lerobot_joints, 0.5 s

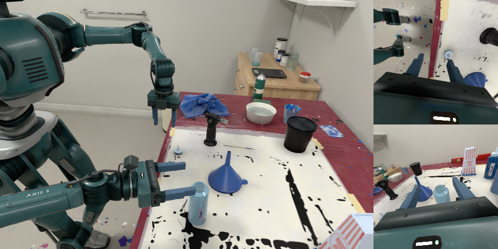R joints 24 55 -42 101 -39 -11 -84, 593 -252 160, 93 37 -7, 37 -93 0, 80. L joints 91 23 -100 89 -89 80 151, 480 70 120, 0 -1 -100, 100 -9 0, 58. Torso joints 425. Camera 630 -686 580, -7 85 -52, 99 10 3
{"right_j1.pos": 24.4, "right_j2.pos": 55.1, "right_j3.pos": -42.4, "right_j4.pos": 101.3, "right_j5.pos": -39.0, "right_j6.pos": -11.3, "right_j7.pos": -83.7, "right_grip.pos": 73, "left_j1.pos": 90.7, "left_j2.pos": 23.4, "left_j3.pos": -100.4, "left_j4.pos": 89.5, "left_j5.pos": -89.0, "left_j6.pos": 79.5, "left_j7.pos": 151.0, "left_grip.pos": 53, "t1.pos": 425.0}

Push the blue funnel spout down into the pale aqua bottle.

{"right_j1.pos": 38.9, "right_j2.pos": 37.3, "right_j3.pos": -56.2, "right_j4.pos": 103.2, "right_j5.pos": -29.9, "right_j6.pos": -47.7, "right_j7.pos": -100.0, "right_grip.pos": 73, "left_j1.pos": 95.8, "left_j2.pos": 31.2, "left_j3.pos": -98.2, "left_j4.pos": 105.5, "left_j5.pos": -85.9, "left_j6.pos": 83.6, "left_j7.pos": 158.7, "left_grip.pos": 53, "t1.pos": 424.6}
